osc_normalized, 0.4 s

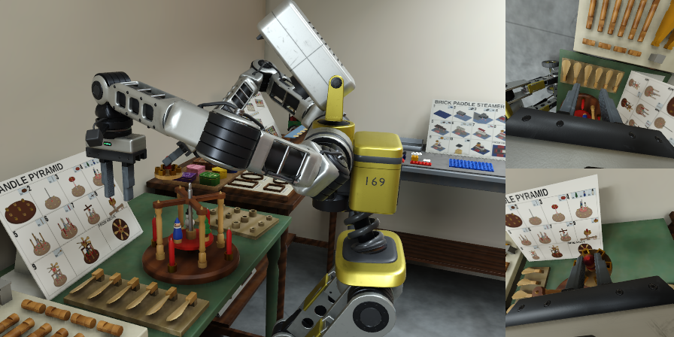R 501 -71 259, 77 1 -64, 2 -100 0, 19. L 445 341 309, 0 0 -100, 98 -18 0, 36. Base. Camera -2 1178 642, 19 -94 -29, -98 -21 2

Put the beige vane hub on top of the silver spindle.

[-0.402, 0.382, 0.187, 0.002, -0.001, 0.127, 1.00, 0.000, 0.000, 0.000, 0.000, 0.000, 0.000, 0.35, 0.000, 0.000, 0.000]
